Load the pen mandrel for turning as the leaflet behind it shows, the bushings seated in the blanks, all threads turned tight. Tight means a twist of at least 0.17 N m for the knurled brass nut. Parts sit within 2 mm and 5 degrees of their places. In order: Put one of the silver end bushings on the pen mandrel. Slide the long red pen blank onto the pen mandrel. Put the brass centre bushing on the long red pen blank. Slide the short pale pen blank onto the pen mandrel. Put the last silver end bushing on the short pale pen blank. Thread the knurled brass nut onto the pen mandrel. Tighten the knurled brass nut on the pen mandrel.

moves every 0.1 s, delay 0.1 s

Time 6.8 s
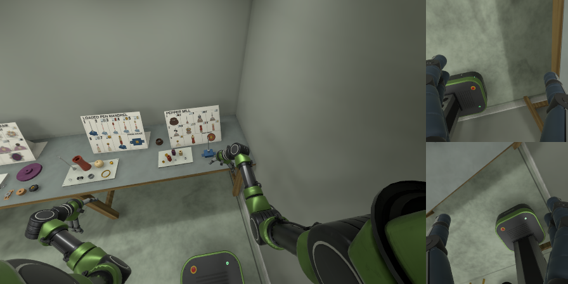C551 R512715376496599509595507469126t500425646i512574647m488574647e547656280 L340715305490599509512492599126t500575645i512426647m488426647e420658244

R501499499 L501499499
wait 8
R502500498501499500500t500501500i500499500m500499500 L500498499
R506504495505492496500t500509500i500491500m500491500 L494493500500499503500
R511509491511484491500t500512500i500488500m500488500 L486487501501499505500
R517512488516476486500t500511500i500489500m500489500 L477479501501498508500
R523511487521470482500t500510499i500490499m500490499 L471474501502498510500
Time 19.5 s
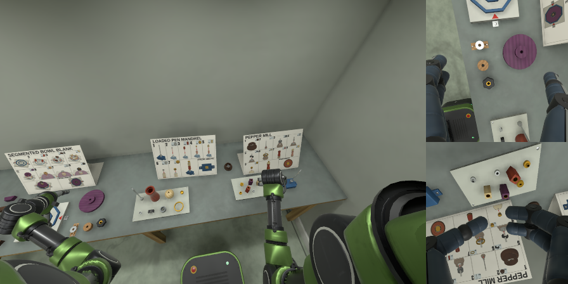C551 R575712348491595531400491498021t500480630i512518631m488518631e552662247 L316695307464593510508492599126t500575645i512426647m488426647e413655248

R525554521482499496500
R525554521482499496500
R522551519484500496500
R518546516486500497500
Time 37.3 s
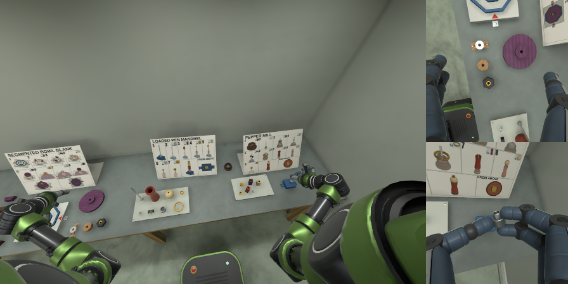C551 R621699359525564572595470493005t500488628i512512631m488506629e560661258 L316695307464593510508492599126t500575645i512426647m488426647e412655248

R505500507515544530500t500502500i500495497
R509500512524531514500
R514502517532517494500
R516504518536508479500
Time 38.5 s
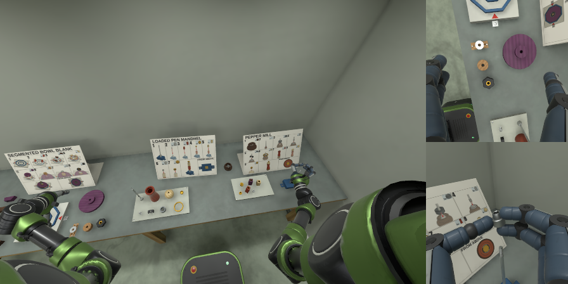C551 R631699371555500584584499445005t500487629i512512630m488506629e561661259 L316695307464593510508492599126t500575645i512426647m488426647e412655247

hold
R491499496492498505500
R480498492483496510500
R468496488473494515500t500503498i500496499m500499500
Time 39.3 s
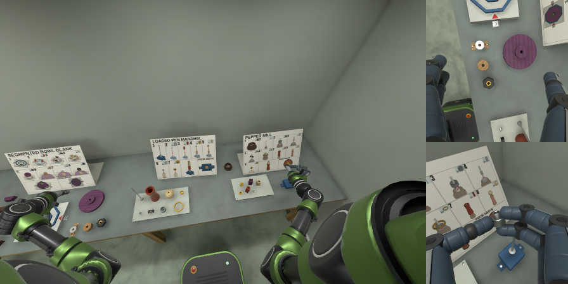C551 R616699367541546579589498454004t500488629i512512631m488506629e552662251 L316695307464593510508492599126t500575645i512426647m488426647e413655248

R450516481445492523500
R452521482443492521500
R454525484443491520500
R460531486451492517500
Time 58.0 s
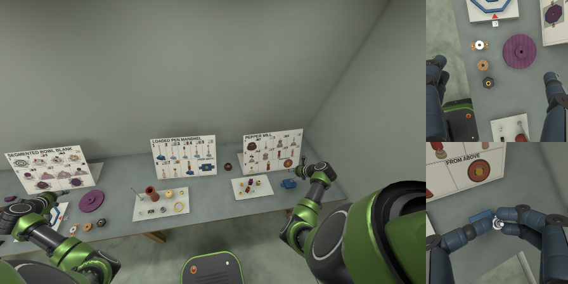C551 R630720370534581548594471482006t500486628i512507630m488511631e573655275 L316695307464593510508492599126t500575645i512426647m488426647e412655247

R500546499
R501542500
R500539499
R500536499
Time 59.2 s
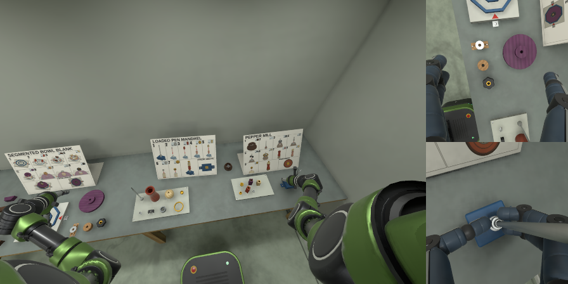C551 R631745370534581548594471482012t500483629i512510630m488514631e580651284 L316695307464593510508492599126t500575645i512426647m488426647e412655247

Rt500494501
hold
hold
Ri500502500
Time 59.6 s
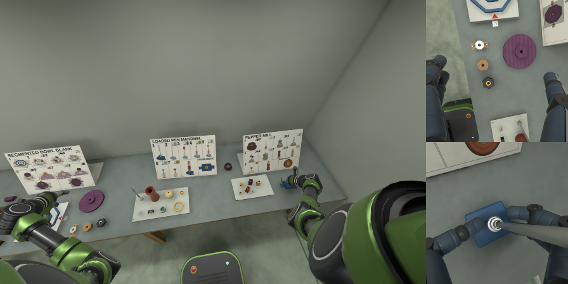C551 R630745370534581548594471482029t500476630i512522631m488523631e580651284 L316695307464593510508492599126t500575645i512426647m488426647e412655247

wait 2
R500487500
R500474499
R500456499
R500443498
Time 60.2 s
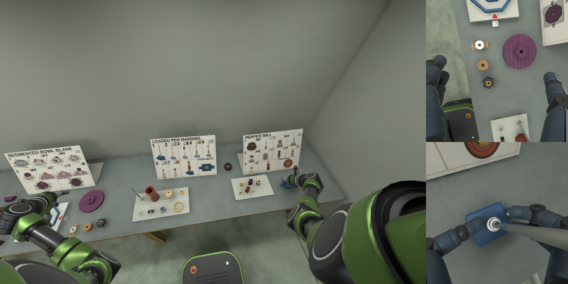C551 R630741370534581548594471482030t500476630i512523631m488523631e577653280 L316695307464593510508492599126t500575645i512426647m488426647e412655247

R500433499
R500430499
R500433499
R498439499t500498500i500502500m500501500
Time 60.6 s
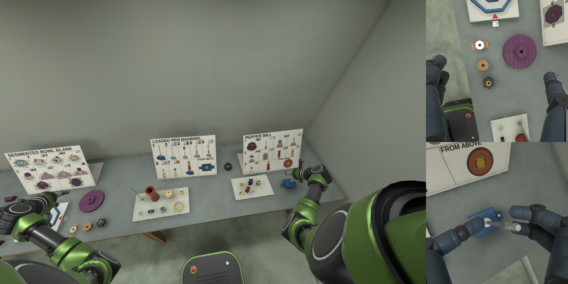C551 R630719370534581548594471482030t500476630i512523631m488523631e573656275 L316695307464593510508492599126t500575645i512426647m488426647e412655247

R491453497501502501500
R481467496501503502500
R466484493502505503500
R452498490503507504500
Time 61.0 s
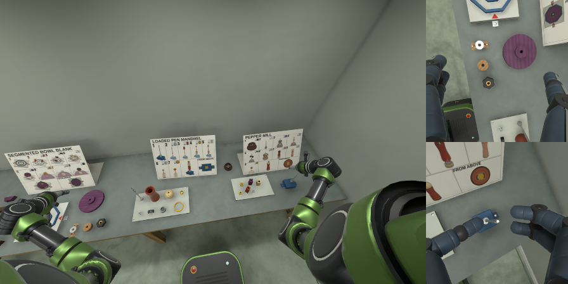C551 R627704369534581548594472480033t500475630i512525631m488524631e569657271 L316695307464593510508492599126t500575645i512426647m488426647e412655247

R442511488504510505500
R436520487505511506500
R435526486506512506500
R435530486506512506500
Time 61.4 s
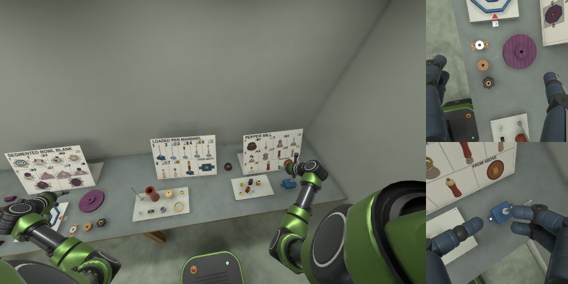C551 R608708366535581547592478469033t500474630i512525631m488524631e557661259 L316695307464593510508492599126t500575645i512426647m488426647e412655247

R436532486506512506500
R436532486506511507500
R436532486506511507500
R436532486506511506500
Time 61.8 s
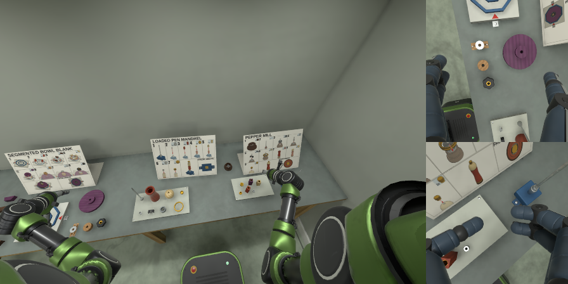C551 R586718362536581547588487455033t500474630i512525631m488524631e550661246 L316695307464593510508492599126t500575645i512426647m488426647e412655248

R437532487506511506500
R439531487506510506500
R448529489505509505500
R459527491505507504500
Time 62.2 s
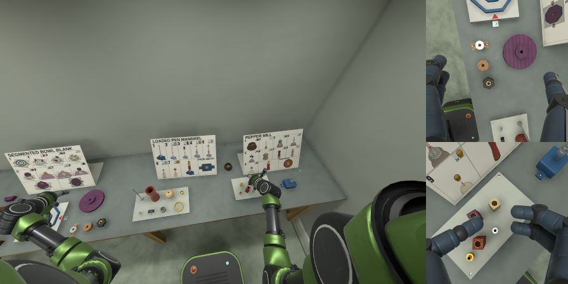C551 R566729358537580547582495443033t500474630i512525631m488524631e551661238 L316695307464593510508492599126t500575645i512426647m488426647e413655248

R474525494503504503500
R487523496
R495516498
R499509499
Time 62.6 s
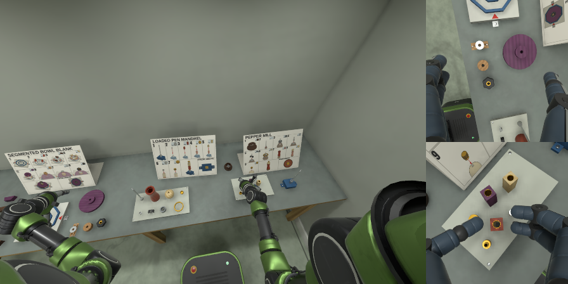C551 R557737356537580548579499439033t500474630i512525631m488524631e552661239 L316695307464593510508492599126t500575645i512426647m488426647e412655248

hold
hold
hold
R501509499
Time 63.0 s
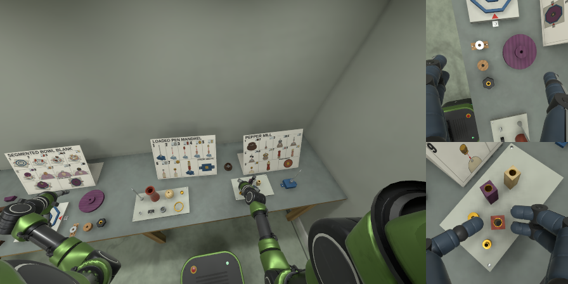C551 R557739356537580548579500439033t500474630i512525631m488524631e552661239 L316695307464593510508492599126t500575645i512426647m488426647e412655248

R502518499
R502525498
R502525499
R501521499
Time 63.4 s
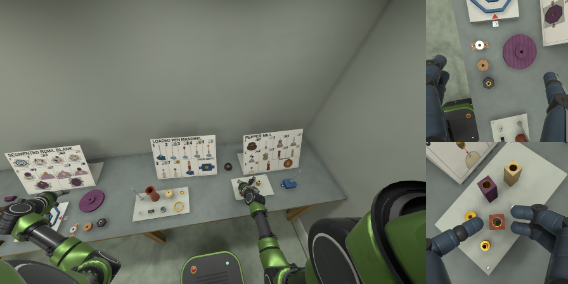C551 R557744356537580548580500439033t500474630i512525631m488524631e552661242 L316695307464593510508492599126t500575645i512426647m488426647e412655248

R501516499
R501510498
hold
hold
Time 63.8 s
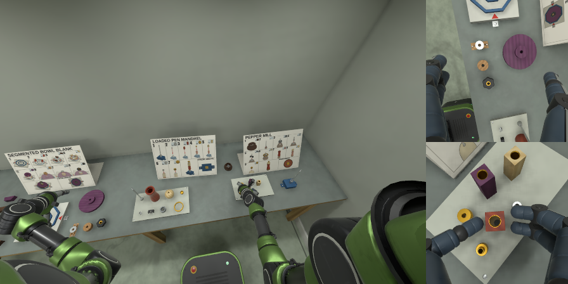C551 R557750355537580548579500439033t500474630i512525631m488524631e552661244 L316695307464593510508492599126t500575645i512426647m488426647e412655248

Rt500504500i500495500m500495500
Rt500505500
Rt500505500i500494500m500494500
Rt500505500i500494500m500494500
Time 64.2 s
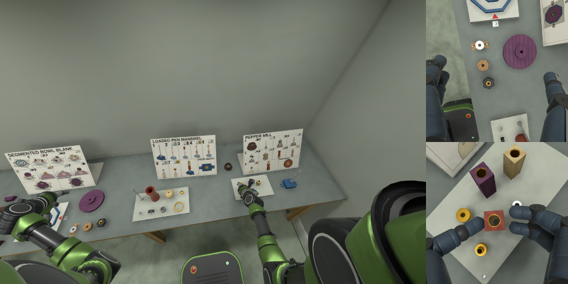C551 R557750355537580548580500439025t500478630i512521631m488520631e552661244 L316695307464593510508492599126t500575645i512426647m488426647e412655248

Rt500505500i500494500m500494500
Rt500505500i500494500m500494500
Rt500502499i500498499m500498499
Rt500505496i500497497m500497497
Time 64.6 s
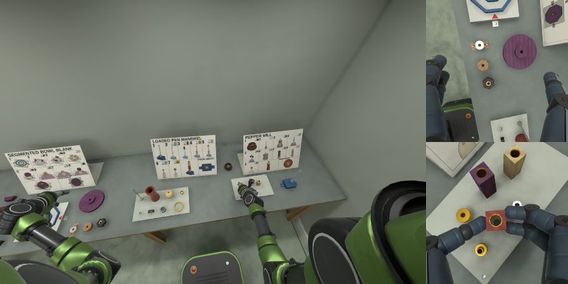C551 R557750356537580548579500439018t500481631i512517632m488516632e552661244 L316695307464593510508492599126t500575645i512426647m488426647e412655248

Rt500508494i500495496m500495496
Rt500509494i500494496m500494496
Rt500508496
Rm500493497
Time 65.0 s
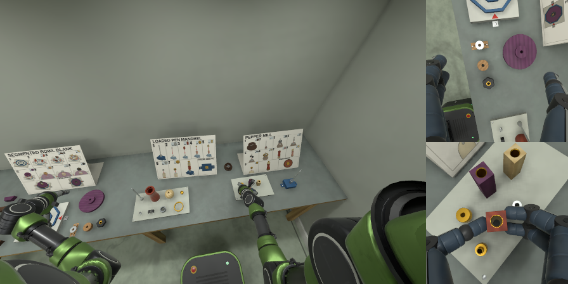C551 R557750355537580548580500439017t500482628i512517630m488516630e552661244 L316695307464593510508492599126t500575645i512426647m488426647e412655248

hold
hold
R500494500
R500489500
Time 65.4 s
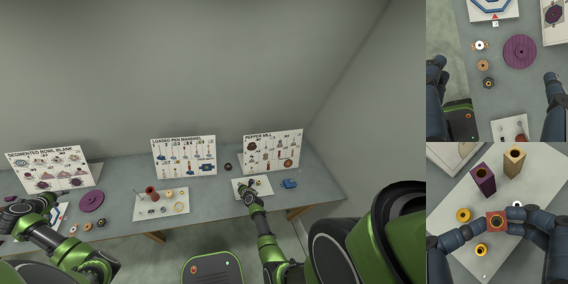C551 R557750356537580548579500439017t500482628i512517630m488516630e552661244 L316695307464593510508492599126t500575645i512426647m488426647e412655248

R500484500
R501481499
R501474499
R502466499500501501500
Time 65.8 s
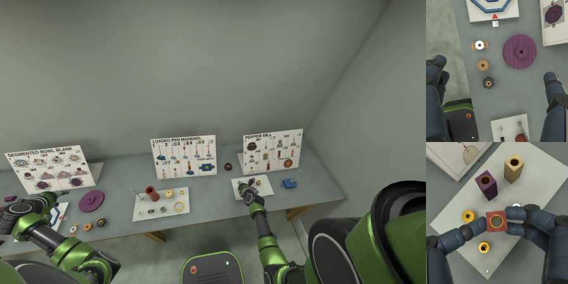C551 R557744356537580548580500439017t500482628i512517630m488516630e552661241 L316695307464593510508492599126t500575645i512426647m488426647e412655248

R507456500
R514451501501503500500
R528452504500508500500
R542457507500513500500
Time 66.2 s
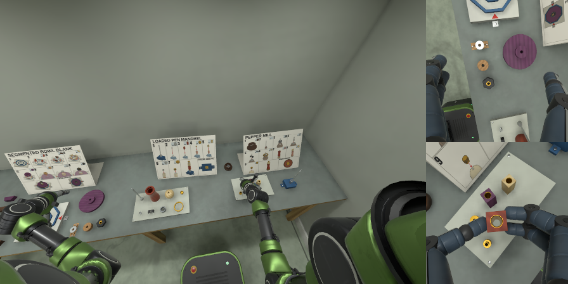C551 R560729356538580547578501437017t500482628i512517630m488516630e552660236 L316695307464593510508492599126t500575645i512426647m488426647e412655248

R553463509500517500500
R558467509500518500500
R560468509500518499500
R561468510500518499500
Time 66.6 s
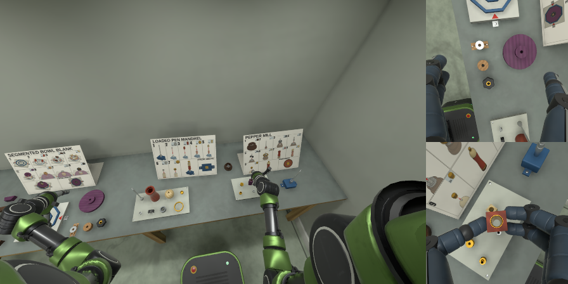C551 R578717359545580539564501423017t500482628i512517630m488516630e550661240 L316695307464593510508492599126t500575645i512426647m488426647e412655248

R561468509500518499500
R561468510500519499500
R560469509500519499500
R561469510500519500500
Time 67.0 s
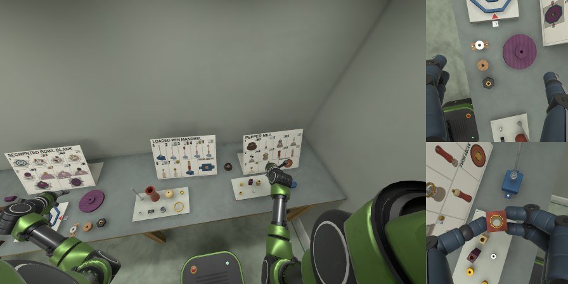C551 R598707363553580528547500412017t500482628i512517630m488516630e551662249 L316695307464593510508492599126t500575645i512426647m488426647e412655248

R562471510500519500500
R562474510500518500500
R560482509500517499500
R555489508500515499500
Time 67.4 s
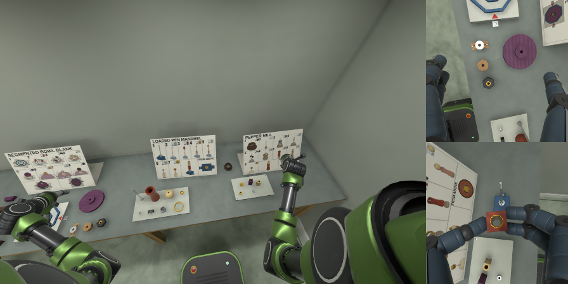C551 R618698366557580517528501404017t500482628i512517630m488516630e556661260 L316695307464593510508492599126t500575645i512426647m488426647e412655247

R546494507500512499500
R535497505500509500500
R521498502
hold
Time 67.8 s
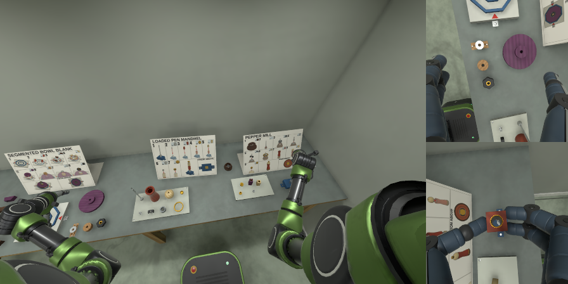C551 R631697368559580510516500401017t500482628i512517630m488516630e561659268 L316695307464593510508492599126t500575645i512426647m488426647e412655247

hold
hold
hold
hold
R499504500497500499500
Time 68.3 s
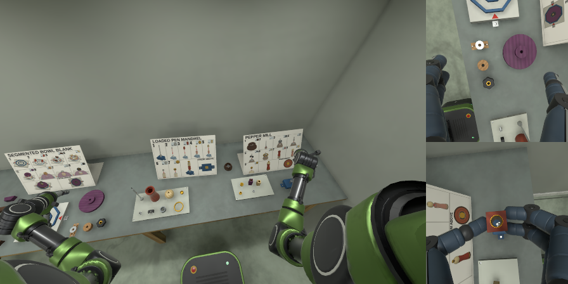C551 R632697368559580510516500401017t500482628i512517630m488516630e562659269 L316695307464593510508492599126t500575645i512426647m488426647e412655247

R498509501495499498500
R498512501495499498500
R499515500
R501515500
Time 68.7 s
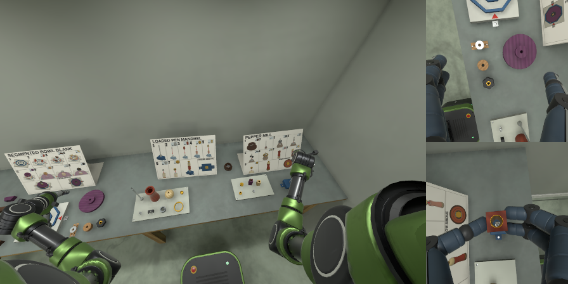C551 R631700368561579506516495401017t500482628i512517630m488516630e562659270 L316695307464593510508492599126t500575645i512426647m488426647e412655247

R501518499
R501524499
R500533499
R500540499t500507497i500493497
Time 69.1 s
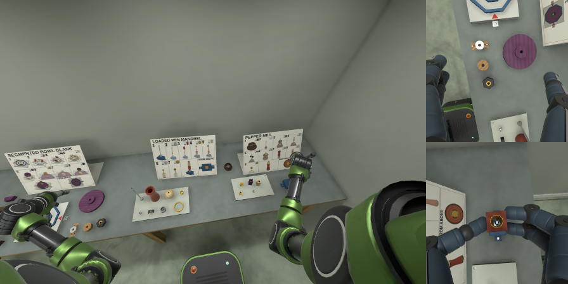C551 R631708368561579506516495401017t500482628i512517630m488516630e562659270 L316695307464593510508492599126t500575645i512426647m488426647e412655247

R500545499
R501546499
R500545499
R500538498
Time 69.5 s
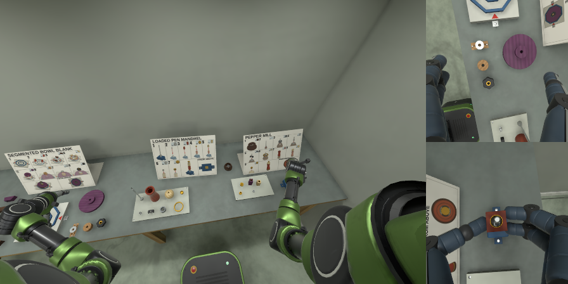C551 R631723368561579506516495401017t500482629i512516630m488516630e563658272 L316695307464593510508492599126t500575645i512426647m488426647e412655247

R500530498
R500521499
R500516499
R500513499
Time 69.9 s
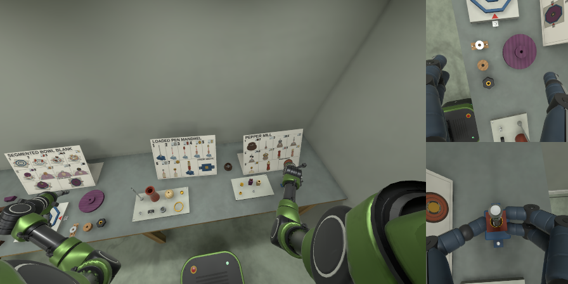C551 R631732368561579506516495401017t500482629i512516630m488516630e564657275 L316695307464593510508492599126t500575645i512426647m488426647e412655247

R500511499t500505498i500495498m500495497
R501507499t500502499i500498499m500498499
Rt500499500i500501500m500501500
Rt500498500i500502500m500502500
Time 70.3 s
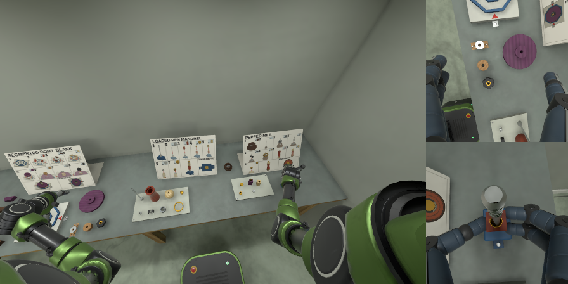C551 R631735368561579506516495401019t500481629i512517630m488517630e565657276 L316695307464593510508492599126t500575645i512426647m488426647e412655247

Rt500497500i500503500m500503500
Rt500496500i500504500m500504500
Rt500493500i500507500m500507500
Rt500495500
